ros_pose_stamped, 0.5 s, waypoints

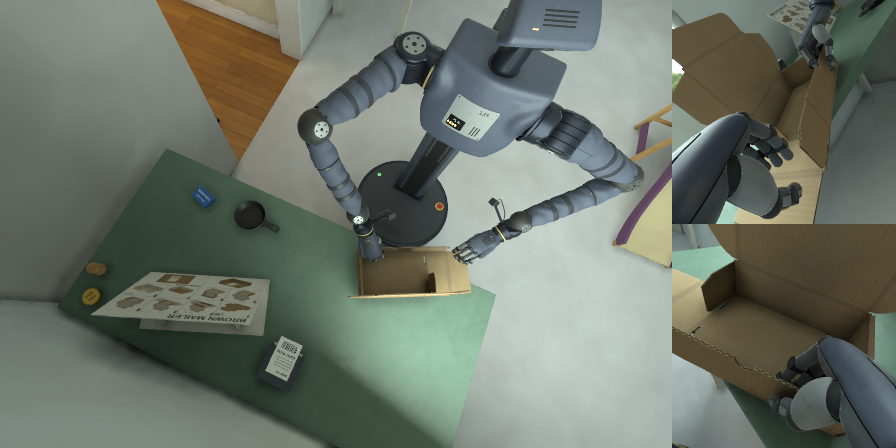R 471 -18 822, -28 30 -91, 80 59 -5, 0, tips 17 39 124, 22 51 124, 2 50 124, -12 50 120, -26 48 109. L 331 232 842, 32 -20 -92, -79 48 -38, 26, tips 15 -26 124, 21 -67 125, 4 -68 126, -13 -68 122, -28 -70 109. Base. Camera 791 -94 1981, -27 -9 -96, -49 87 5
right_pose: {position: {x: 0.4706, y: -0.0178, z: 0.8222}, orientation: {x: -0.446, y: -0.870, z: -0.070, w: 0.197}}
right_gripper: {position: 0.0000}
right_thumb: {thumb_x: 0.0171, thumb_y: 0.0391, thumb_z: 0.1236}
right_index: {index_x: 0.0223, index_y: 0.0508, index_z: 0.1241}
right_middle: {middle_x: 0.0017, middle_y: 0.0502, middle_z: 0.1244}
right_ring: {ring_x: -0.0124, ring_y: 0.0499, ring_z: 0.1202}
right_little: {little_x: -0.0264, little_y: 0.0482, little_z: 0.1092}
left_pose: {position: {x: 0.3308, y: 0.2316, z: 0.8417}, orientation: {x: -0.478, y: 0.856, z: -0.170, w: 0.095}}
left_gripper: {position: 0.0263}
left_thumb: {thumb_x: 0.0148, thumb_y: -0.0258, thumb_z: 0.1243}
left_index: {index_x: 0.0214, index_y: -0.0668, index_z: 0.1250}
left_middle: {middle_x: 0.0036, middle_y: -0.0675, middle_z: 0.1255}
left_ring: {ring_x: -0.0127, ring_y: -0.0682, ring_z: 0.1216}
left_little: {little_x: -0.0278, little_y: -0.0699, little_z: 0.1094}
base: {forward: 0.0000, left: 0.0000, turn_left: 0.000}

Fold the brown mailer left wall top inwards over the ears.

right_pose: {position: {x: 0.4688, y: -0.0188, z: 0.8104}, orientation: {x: -0.449, y: -0.868, z: -0.066, w: 0.201}}
right_thumb: {thumb_x: 0.0203, thumb_y: 0.0740, thumb_z: 0.1046}
right_index: {index_x: 0.0198, index_y: 0.0336, index_z: 0.1151}
right_middle: {middle_x: 0.0050, middle_y: 0.0405, middle_z: 0.1192}
right_ring: {ring_x: -0.0122, ring_y: 0.0478, ring_z: 0.1194}
right_little: {little_x: -0.0273, little_y: 0.0480, little_z: 0.1091}
left_pose: {position: {x: 0.3007, y: 0.1629, z: 0.8367}, orientation: {x: -0.535, y: 0.827, z: -0.146, w: 0.094}}
left_gripper: {position: 0.0261}
left_thumb: {thumb_x: 0.0148, thumb_y: -0.0259, thumb_z: 0.1243}
left_middle: {middle_x: 0.0036, middle_y: -0.0676, middle_z: 0.1256}
left_ring: {ring_x: -0.0122, ring_y: -0.0682, ring_z: 0.1218}
left_little: {little_x: -0.0279, little_y: -0.0700, little_z: 0.1095}
